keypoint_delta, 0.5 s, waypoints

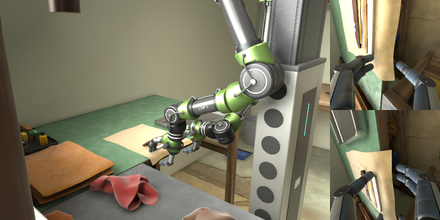R 77 534 1194, -51 71 49, 51 71 -49, 50, tips 0 -34 145, 12 33 147, -12 33 146. L -37 535 1070, -51 71 49, 51 71 -49, 49, tips 0 34 146, 12 -33 147, -12 -33 146. Base. Camera 534, 0 30 95, 100 1 0

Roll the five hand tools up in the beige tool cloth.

R492494508502504498497498502t500500500i500500500m500500500 L492496508t500500500i500500500m500500500 B500500500
